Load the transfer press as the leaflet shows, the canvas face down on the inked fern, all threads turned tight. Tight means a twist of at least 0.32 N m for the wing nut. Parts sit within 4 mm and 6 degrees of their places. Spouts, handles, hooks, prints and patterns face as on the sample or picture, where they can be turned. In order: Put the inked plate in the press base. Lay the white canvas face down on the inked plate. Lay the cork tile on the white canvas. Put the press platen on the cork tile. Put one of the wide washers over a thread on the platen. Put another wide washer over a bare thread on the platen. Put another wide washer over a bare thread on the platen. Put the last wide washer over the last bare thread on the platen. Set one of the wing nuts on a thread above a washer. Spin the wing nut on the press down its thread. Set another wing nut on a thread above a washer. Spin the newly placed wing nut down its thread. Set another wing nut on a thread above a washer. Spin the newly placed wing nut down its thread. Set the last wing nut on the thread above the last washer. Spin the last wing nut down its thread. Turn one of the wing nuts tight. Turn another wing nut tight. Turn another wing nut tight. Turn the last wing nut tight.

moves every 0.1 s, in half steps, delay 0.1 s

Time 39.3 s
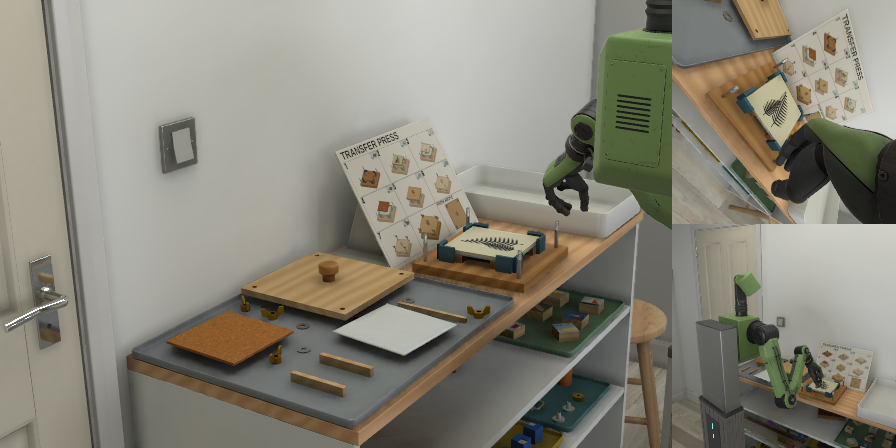C518 R602652737542585531415524548021t515529625i523564626m507565625r490540566e655649693

B500500581
B500500583
B500500585
B500500587
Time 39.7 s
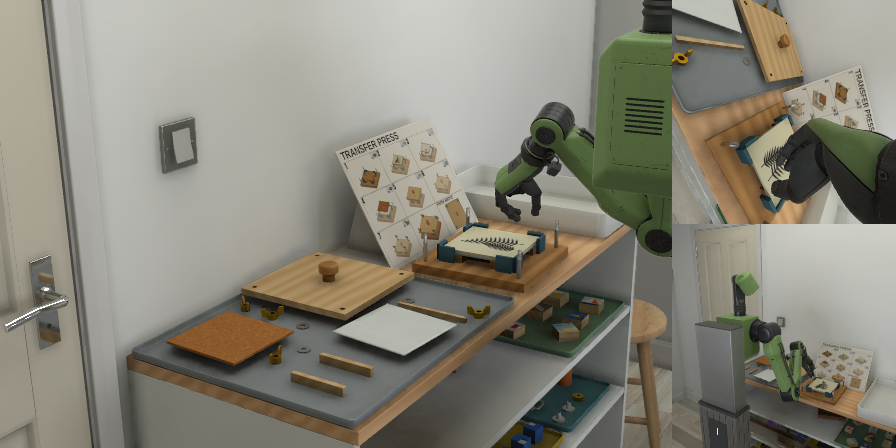C518 R579652730534585539407524529021t515529625i523564626m507565625r490540566e637649698

B500500587
B500500586
B500500584
B500500582
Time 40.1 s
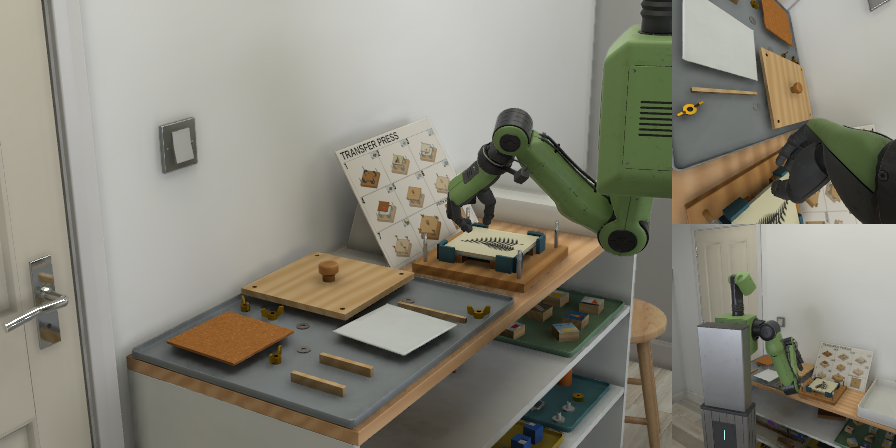C518 R551652712522585548403524501021t515529625i523564626m507565625r490540566e618649698

B500500580
B500500577
B500500572
B500500568
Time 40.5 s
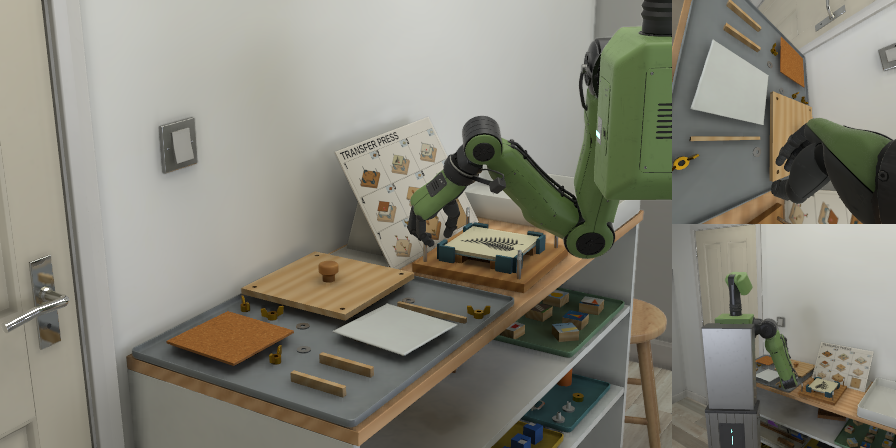C518 R534652695512585551405524482021t515529625i523564626m507565625r490540566e602649695

B500500562
B500500557
B500500550
B500500544
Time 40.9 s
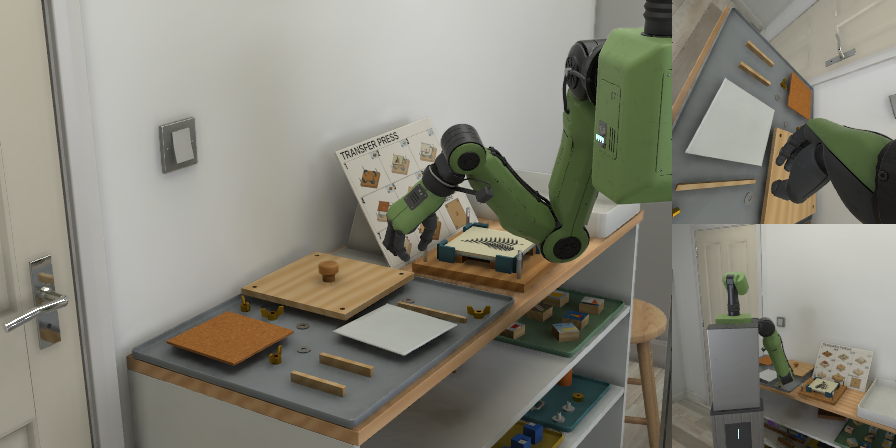C518 R523651678502585552409524465021t515529625i523564626m507565625r490540566e590649690

B500500537
B500500530
B500500522
B500500514
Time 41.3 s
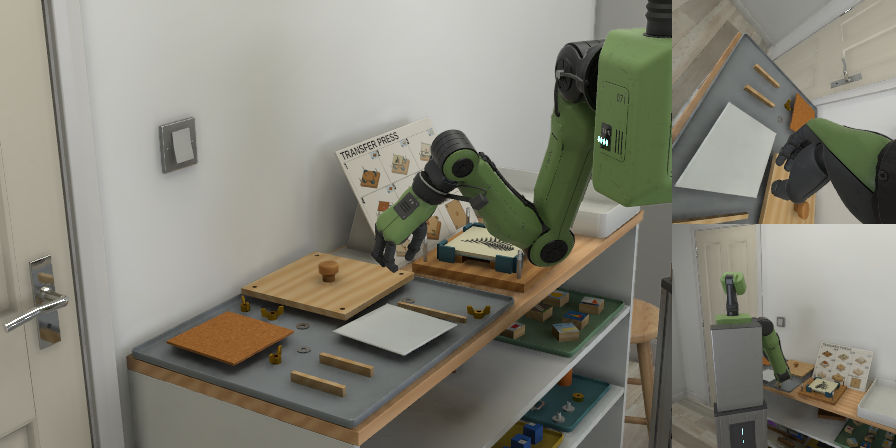C518 R518651667497585552414524456021t515529625i523564626m507565625r490540566e584649686

R503500501500502500500 B500500506
hold
hold
hold
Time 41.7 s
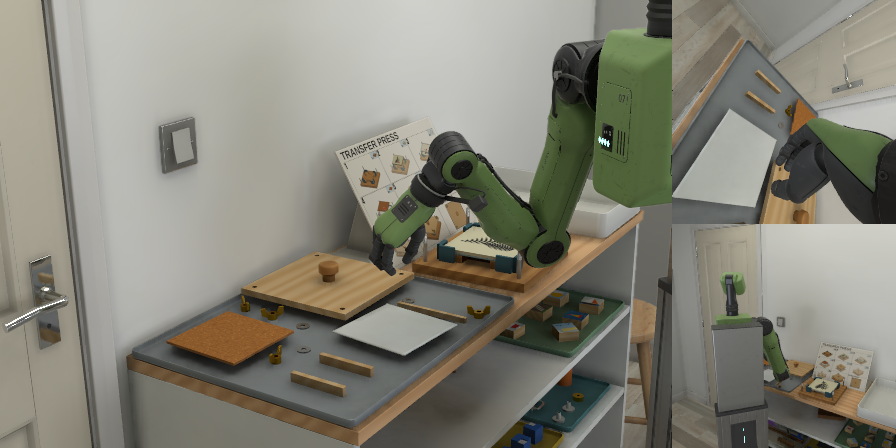C518 R518652665497585552414524455021t515529625i523564626m507565625r490540566e583649686

hold
R499504511499506504500
R496508520499510509500
R491510526496508516500
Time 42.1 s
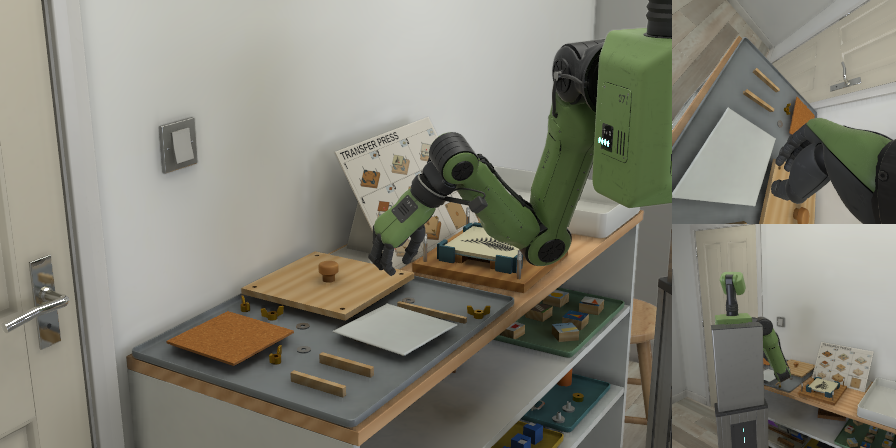C518 R517652667496585552412521458021t515529625i523564626m507565625r490540566e585648690

R488510523496504520500
R486510517494500523500
R485508511493496523500
R485508505491492524500
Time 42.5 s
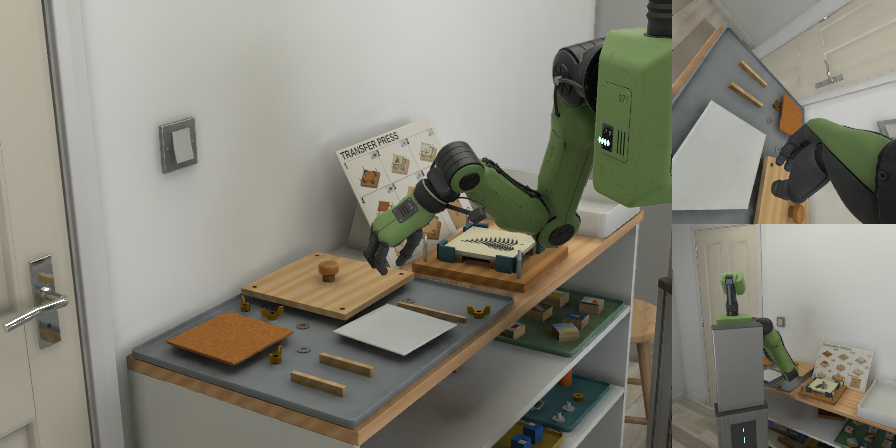C518 R514654671483586548409505458021t515529625i523564626m507565625r490540566e592642702

R487506500488488523500
R492506494488484521500
R493506492488482516500
R495508489488482514500
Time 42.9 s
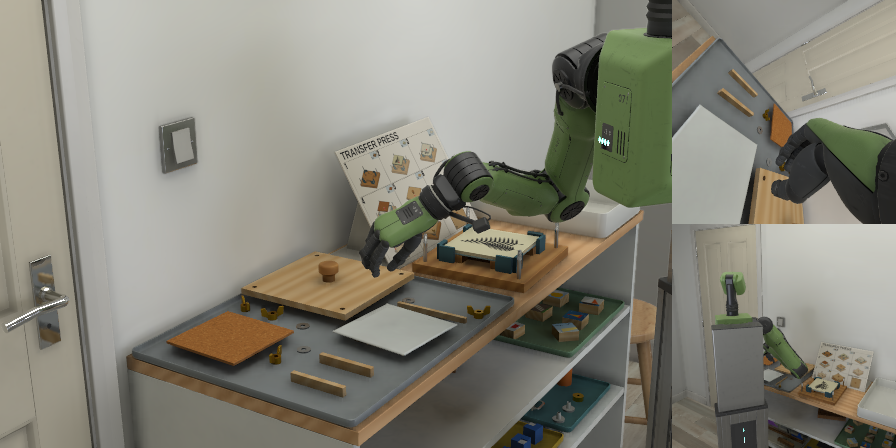C518 R511656670466586539415488449021t515529625i523564626m507565625r490540566e598634715

R495510485485480513500
R499512484485480511500
R503512482483478507500
R505512484483478505500
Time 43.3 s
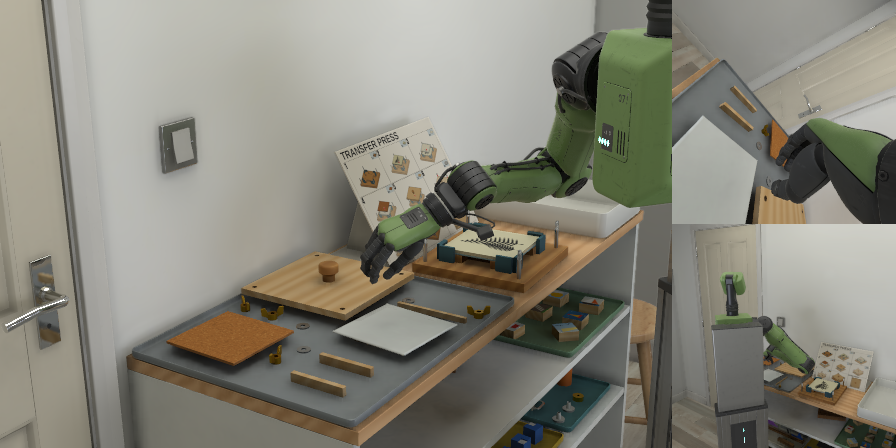C518 R510658666454586523424476439021t515529625i523564626m507565625r490540566e601624724

R507514483483478505500
R507516483482478503500
R510516486482476501500
R513514488483476499500
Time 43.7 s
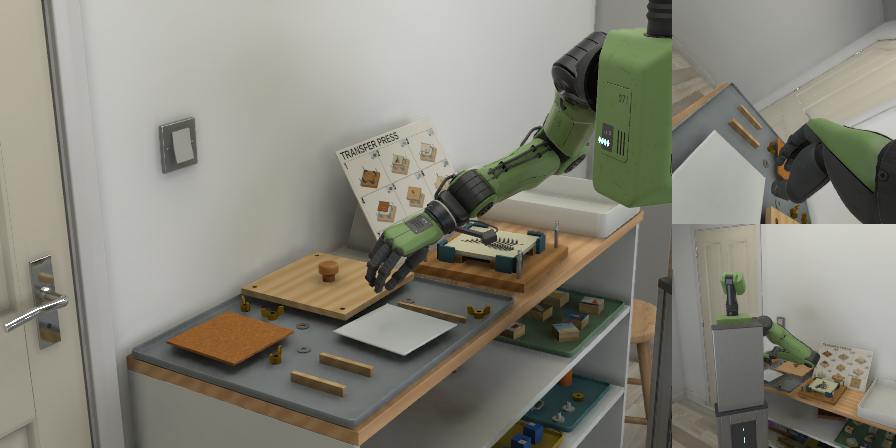C518 R512661662450586504436466431021t515529625i523564626m507565625r490540566e600615731

R514514491483478499500
R515514493482478497500
R518514497482478495500
R519514500482478495500
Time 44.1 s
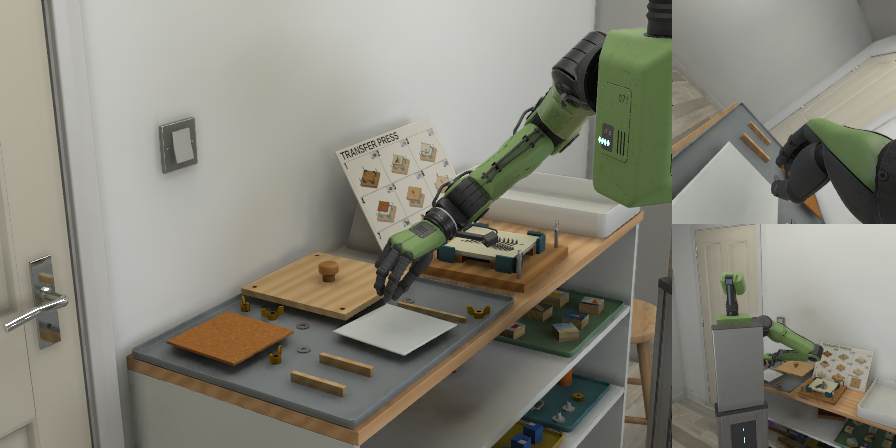C518 R515664660453587485446458427021t515529625i523564626m507565625r490540566e597607736

R519514507484478495500
R520512511483480493500
R521510514482480491500
R522510518482480491500
